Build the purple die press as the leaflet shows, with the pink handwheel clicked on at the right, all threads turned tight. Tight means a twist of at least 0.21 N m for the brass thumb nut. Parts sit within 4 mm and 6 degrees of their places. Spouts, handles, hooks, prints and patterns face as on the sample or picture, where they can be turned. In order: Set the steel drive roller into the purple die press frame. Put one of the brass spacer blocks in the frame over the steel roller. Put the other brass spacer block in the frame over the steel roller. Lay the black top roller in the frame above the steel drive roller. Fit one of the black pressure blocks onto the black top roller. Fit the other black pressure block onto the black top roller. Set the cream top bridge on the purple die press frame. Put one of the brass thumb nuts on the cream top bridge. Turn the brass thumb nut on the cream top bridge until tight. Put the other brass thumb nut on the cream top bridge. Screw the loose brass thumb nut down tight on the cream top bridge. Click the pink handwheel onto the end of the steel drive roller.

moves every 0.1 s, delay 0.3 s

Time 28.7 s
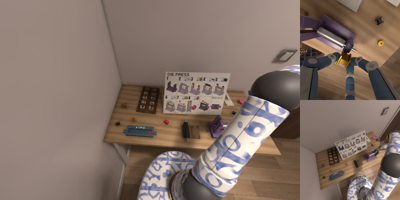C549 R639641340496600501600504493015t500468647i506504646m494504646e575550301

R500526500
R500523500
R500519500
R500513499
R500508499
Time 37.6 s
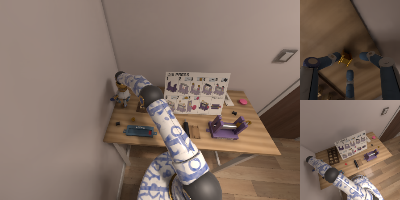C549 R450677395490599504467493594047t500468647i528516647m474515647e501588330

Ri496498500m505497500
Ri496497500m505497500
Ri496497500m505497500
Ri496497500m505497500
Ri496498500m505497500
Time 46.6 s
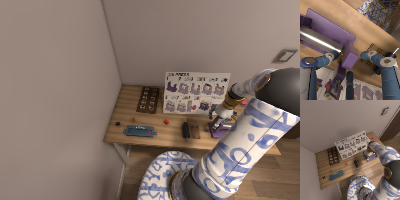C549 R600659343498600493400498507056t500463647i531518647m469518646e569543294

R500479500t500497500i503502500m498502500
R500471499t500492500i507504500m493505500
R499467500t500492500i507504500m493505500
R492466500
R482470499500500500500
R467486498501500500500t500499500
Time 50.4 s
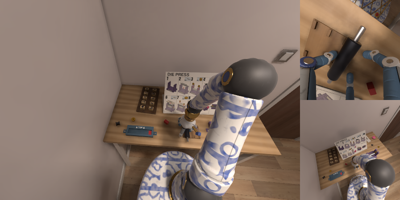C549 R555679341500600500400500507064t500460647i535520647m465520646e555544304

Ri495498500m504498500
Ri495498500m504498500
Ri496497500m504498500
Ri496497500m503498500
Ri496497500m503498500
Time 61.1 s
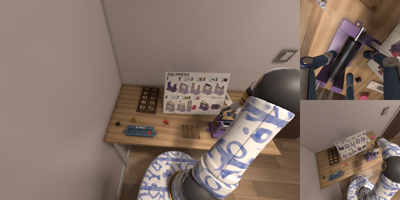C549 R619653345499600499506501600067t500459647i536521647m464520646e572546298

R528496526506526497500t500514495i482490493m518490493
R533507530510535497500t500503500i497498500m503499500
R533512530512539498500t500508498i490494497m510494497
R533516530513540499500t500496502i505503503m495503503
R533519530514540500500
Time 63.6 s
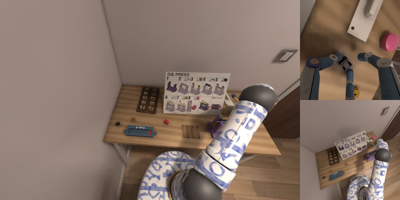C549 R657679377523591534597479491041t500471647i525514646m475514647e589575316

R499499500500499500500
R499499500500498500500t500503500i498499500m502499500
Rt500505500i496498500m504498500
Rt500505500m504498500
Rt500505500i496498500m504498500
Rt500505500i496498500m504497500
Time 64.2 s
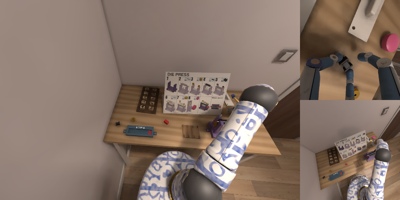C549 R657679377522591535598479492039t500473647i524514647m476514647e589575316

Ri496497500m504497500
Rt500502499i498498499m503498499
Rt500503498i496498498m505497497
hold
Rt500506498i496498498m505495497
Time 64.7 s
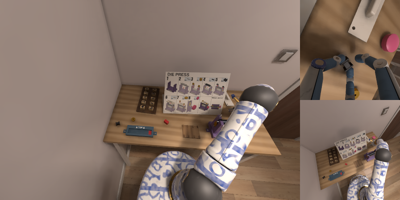C549 R657679378522591535598479492027t500479647i518510647m481512647e589575316

Ri497498499m504495498
hold
Rm504494498
R500498500
R500489500
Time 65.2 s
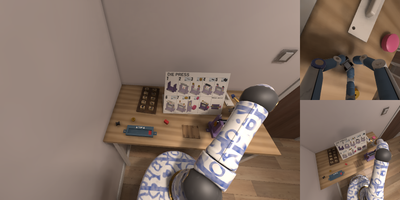C549 R657679378522591535598479492022t500480646i513508644m482512646e589575316

R499477499500499501500
R497464495500496501500
R495454490499493500500
R491451482499490501500
R487454476499488501500
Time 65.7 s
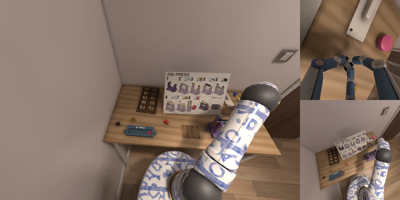C549 R656673377521591535598480494021t500480646i513507644m482512646e588572315

R483459470499487501500
R480463465499486501500
R478469461499486502500
R477474459500487502500m504493498
R475482458500487501500
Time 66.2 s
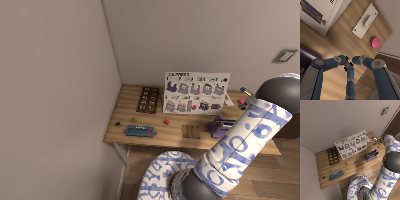C549 R651651367515592537597480511021t500480646i513507644m482512646e582555302

R476490458500488501500
R483502470500491501500
R490511483500495501500
R496510493
R499504497499499501500
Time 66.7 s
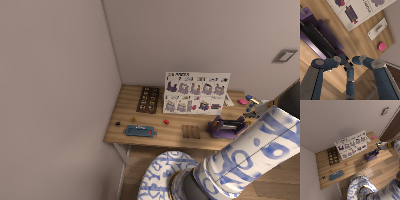C549 R637639344504591540592481534021t500480646i513507644m482512647e574541285

hold
hold
hold
hold
R500504501499499498500
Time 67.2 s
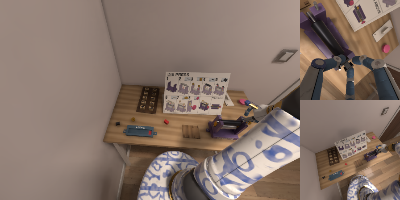C549 R635642341502592540591482538021t500480646i513507644m481512647e574541282

R499508501499499497500
R499510500
R500510499500500499500
R500509500
R500507500
hold
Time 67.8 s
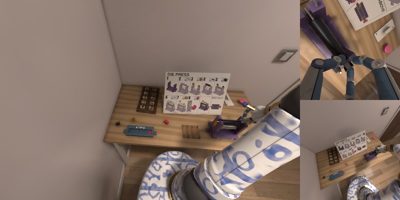C549 R635645341504592539590480539021t500480646i513507644m482512647e575541283

hold
hold
Rt500502499m502496499
Rt500501500m501500500
Rt500499500i501501500m499500500
Rt500498500i502501500m499501500
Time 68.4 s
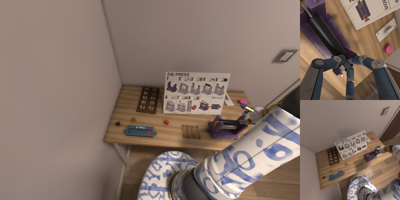C549 R635648341504592539590479539021t500480646i513507644m481512647e576542284

Rt500497500i503502500m498501500
Rt500497500i503502500m497501499
Rt500493500i507504501m495502499
Ri507504502m497501500
Rt500497500i507504502
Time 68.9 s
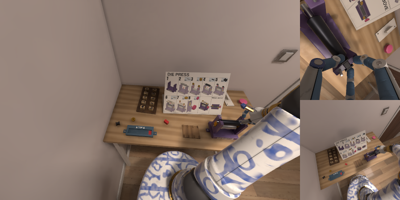C549 R635648341504592539590480539026t500478646i515509644m479513647e576542284

hold
hold
hold
R500489500t500499501i502501501m499500500
R497478501500499500500t500499501
R484469501500498499500t500499500
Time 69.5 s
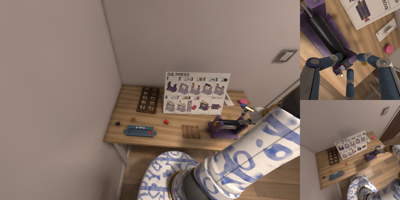C549 R635648341504592539590480539039t500472646i523513646m476515647e576542284

R469467502500496499500
R452474503499492498500
R441485504499488496500
R436494505499484495500
R435499505499480494500
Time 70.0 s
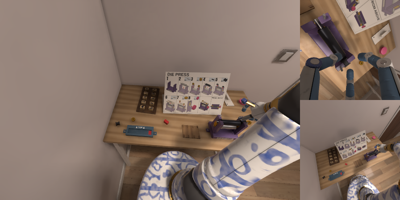C549 R631638341504592539589479541042t500471647i525514647m475515647e567537279

R435502504499476493500
R434504504500474492500
R434506504500474492500
R435508504499474492500
R436508505499474492500
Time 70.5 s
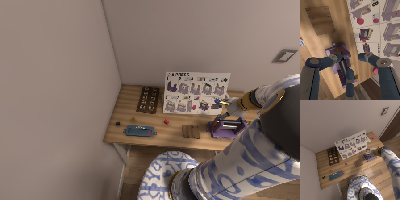C549 R599632344502592539572471563042t500471647i525514647m475515647e548531268

R436509505500474492500
R435510504501474493500
R436510504501474493500
R436511505501474492500
R436512505501475492500
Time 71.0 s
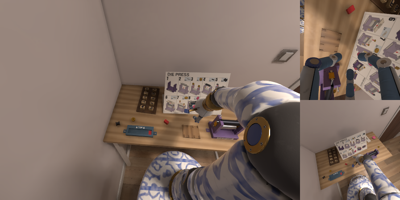C549 R564636346499592538529463588042t500471647i525514647m475515647e539530261

R436512505501475493500
R435512505501474493500
R434513506502474492500
R434514506502474492500
R434515506502474493500
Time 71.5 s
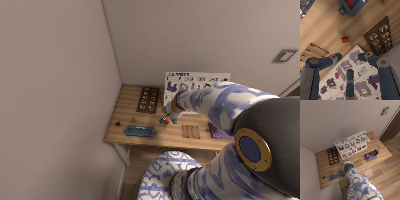C549 R526643348495592539475462589042t500471647i525514647m475515647e537530264

R435515506502474493500
R436515505503474492500
R437516505503475492500
R437516505503475493500
R438517505503475493500
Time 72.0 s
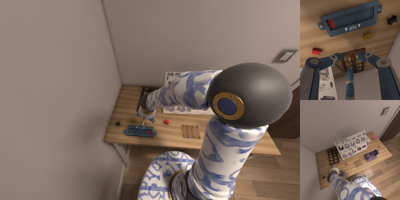C549 R491650350491592538431467564042t500471647i525514647m475515647e535534284

R440518505503478493500
R446519505503482495500
R460518504502489497500
R476515503501495499500
R490508502501498500500
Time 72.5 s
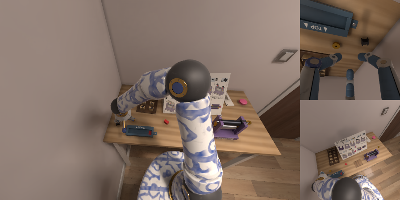C549 R457659352488592538406477525042t500471647i525514647m475515647e519546304

hold
R500500500
hold
R500502501
R500508503500501500500e499507507
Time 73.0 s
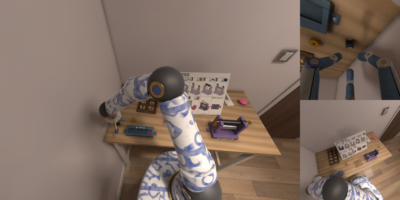C549 R445665353487591539403480514042t500471647i525514647m475515647e511553310

R499516505500502500500e495511510
R499524505500502500500e489514509
R499528503500502500500
R500523502
R500516501
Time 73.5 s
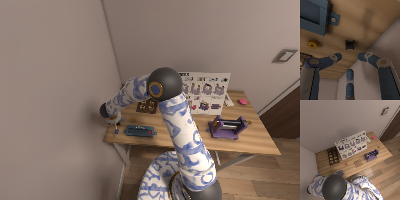C549 R445669354487591539403480515042t500471647i525514647m475515647e509556312

R501508499
hold
hold
hold
R499499500499499500500
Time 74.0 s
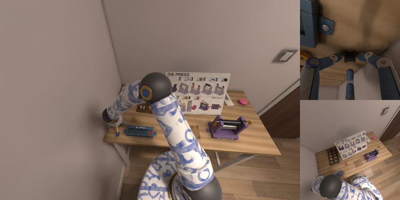C549 R444679355488591539404480517042t500471647i525514647m475515647e504562315

Rt500503500i497498500m503498500
Rt500505500i495497500m505497500
Rt500505500i495497500
Rt500505500i495497500m505497500
Rt500505500i496497500m505497500
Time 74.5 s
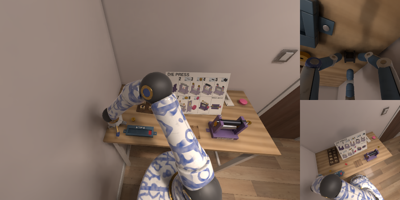C549 R444679355487592538403480517042t500471647i525514647m475515647e505562315

Rt500502500i497498499m503498499
Rt500504498i493496497m505497497
hold
Rt500506498i494495497m504497498
hold
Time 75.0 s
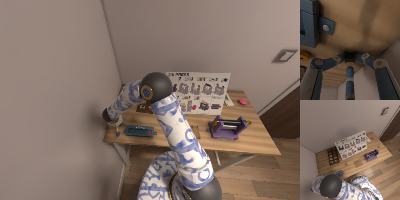C549 R444679355487592538403480516027t500478647i519511647m483510647e505562315

Ri496494498
Rm501500500
hold
R500499500
R501493499
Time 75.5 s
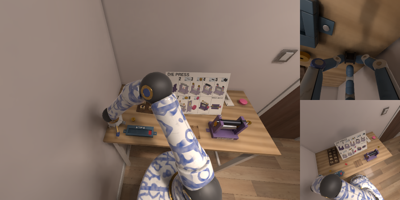C549 R444679355487592538403480516021t500479647i516512646m488507644e505562315

R505486497i496492497
R516483489499502501500
R529484482498505502500
R541484476496510504500
R550484473493517506500
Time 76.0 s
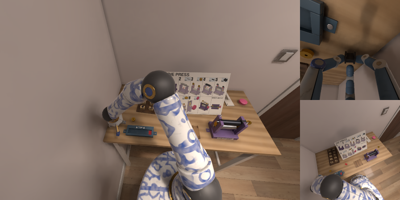C549 R446676354487592538404480517021t500479647i517511647m488507644e506559314

R555484472490526508500
R556485474487532509500
R556485477486537509500
R557485479485539508500
R557486481485540507500
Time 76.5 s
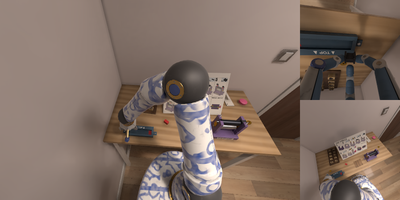C549 R470667341487594531416473548021t500479647i517511647m488507644e520544301

R558486483486540506500
R559485485486541504500
R560485487485541503500
R559486489486541502500
R558486491486541501500i497493498
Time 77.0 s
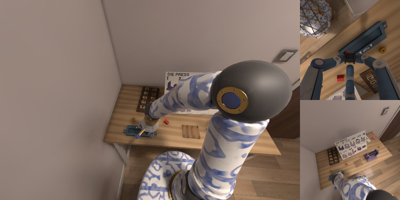C549 R501659330490598515474483595021t500479647i517511647m488507644e538534285

R559485494487541499500
R560485497487541497500
R561485499487541496500
R562486501487541494500
R561486504487540492500e526504515
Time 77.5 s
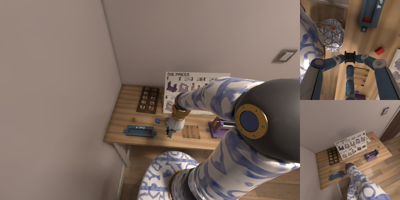C549 R532652325492600497547506588021t500479647i518511647m488507644e541531271

R562486507487541491500e531506518
R561488510488540489500e532509521
R562489513488540488500
R561490517489540486500
R559492519489538485500
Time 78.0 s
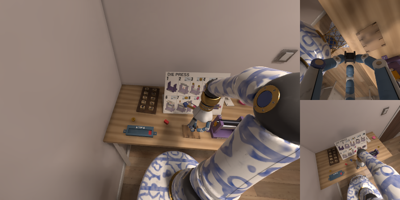C549 R564644326494598479594512530021t500479647i518511647m488507644e552532276

R555495522490533486500
R550498522492527488500
R537504518495517491500
R522508512498508495500
R511506506499503497500
